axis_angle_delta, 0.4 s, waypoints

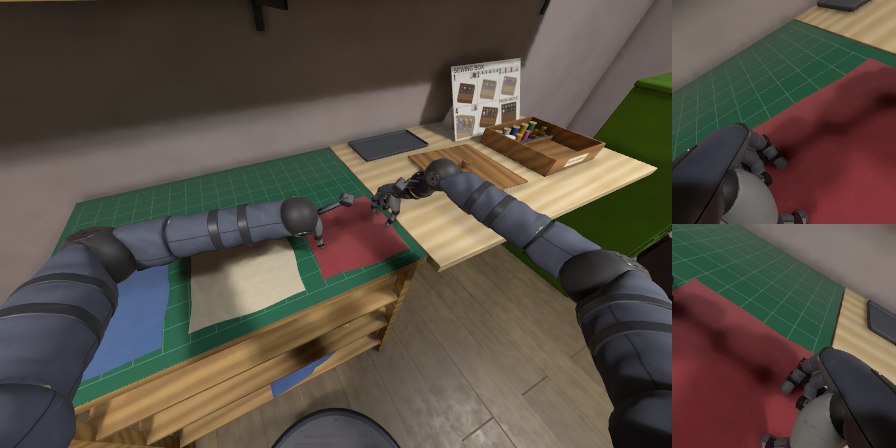R 650 -134 818, -11 20 -97, 87 49 0, 31, tips 15 15 124, 15 78 125, 6 44 74, -10 40 66, -21 39 60. L 570 51 817, 7 -21 -98, -94 -34 1, 30, tips 15 -16 124, 15 -78 125, 7 -44 75, -10 -40 66, -21 -39 59. Base. Head 0 45. Camera 132 0 1306, 71 0 -71, 0 -100 0

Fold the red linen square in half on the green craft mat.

right position: 0.0 0.0 -0.3; rotation: 0.13 -0.98 0.14 0.1; gripper: 3.1; thumb: 0.0 0.0 0.0; index: 0.0 0.0 0.0; middle: 0.0 0.0 0.0; ring: 0.0 0.0 -0.1; little: 0.0 0.0 0.0
left position: 0.0 0.0 -0.2; gripper: 3.0; thumb: 0.0 0.0 0.0; index: 0.0 0.0 0.0; middle: 0.0 0.0 0.0; ring: 0.0 -0.1 -0.1; little: 0.0 0.0 -0.1
base: 0.0 0.0 0.0
head: 0.1 0.0
